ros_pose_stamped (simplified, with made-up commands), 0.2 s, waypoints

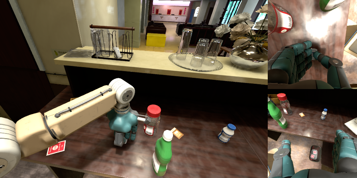R 590 -308 949, 56 51 -66, 71 -71 6, 156, tips 0 -96 181, 43 93 184, 14 93 184, -14 93 184, -43 93 184. L 548 207 813, 2 -1 -100, -88 -48 -1, 3, tips 0 17 179, 43 -12 183, 14 -12 183, -14 -12 183, -43 -12 183. Camera 320 -49 1317, 62 55 -56, 68 -73 3
right_pose: {position: {x: 0.5898, y: -0.3084, z: 0.9493}, orientation: {x: -0.836, y: -0.360, z: -0.393, w: 0.133}}
right_gripper: {position: 0.1564}
right_thumb: {thumb_x: 0.0000, thumb_y: -0.0958, thumb_z: 0.1806}
right_index: {index_x: 0.0427, index_y: 0.0928, index_z: 0.1837}
right_middle: {middle_x: 0.0142, middle_y: 0.0928, middle_z: 0.1837}
right_ring: {ring_x: -0.0142, ring_y: 0.0928, ring_z: 0.1837}
right_little: {little_x: -0.0427, little_y: 0.0928, little_z: 0.1837}
left_pose: {position: {x: 0.5476, y: 0.2073, z: 0.8130}, orientation: {x: -0.860, y: 0.510, z: -0.009, w: 0.001}}
left_gripper: {position: 0.0033}
left_thumb: {thumb_x: 0.0000, thumb_y: 0.0167, thumb_z: 0.1791}
left_index: {index_x: 0.0427, index_y: -0.0124, index_z: 0.1827}
left_middle: {middle_x: 0.0142, middle_y: -0.0124, middle_z: 0.1827}
left_ring: {ring_x: -0.0142, ring_y: -0.0124, ring_z: 0.1827}
left_little: {little_x: -0.0427, little_y: -0.0124, little_z: 0.1827}

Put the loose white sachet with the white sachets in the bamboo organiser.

right_pose: {position: {x: 0.5894, y: -0.3084, z: 0.9495}, orientation: {x: -0.836, y: -0.360, z: -0.393, w: 0.132}}
left_pose: {position: {x: 0.5519, y: 0.2185, z: 0.8473}, orientation: {x: -0.865, y: 0.499, z: -0.054, w: 0.021}}
left_gripper: {position: 0.0013}
left_thumb: {thumb_x: 0.0000, thumb_y: 0.0154, thumb_z: 0.1786}
left_index: {index_x: 0.0427, index_y: -0.0117, index_z: 0.1824}
left_middle: {middle_x: 0.0142, middle_y: -0.0117, middle_z: 0.1824}
left_ring: {ring_x: -0.0142, ring_y: -0.0117, ring_z: 0.1824}
left_little: {little_x: -0.0427, little_y: -0.0117, little_z: 0.1824}
